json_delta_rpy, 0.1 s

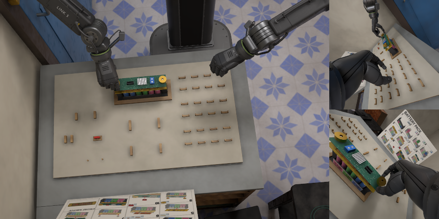R 426 -300 116, 1 0 -100, 98 19 1, 18, tips 12 19 105, 15 60 106, 5 38 59, -9 35 52, -18 34 48. L 423 45 143, 12 -13 -98, -16 98 -15, 13, tips 12 -21 105, 13 -57 105, 6 -37 62, -8 -34 55, -18 -32 50. Base. Camera 961 -103 1364, -32 -3 -95, 7 100 -6

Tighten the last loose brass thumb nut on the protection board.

{"right": {"grip": 0.10, "thumb": {"thumb_x": -3.9, "thumb_y": 3.4, "thumb_z": 0.1}, "index": {"index_x": 2.5, "index_y": -2.8, "index_z": 0.2}}, "left": {"grip": 0.16}}
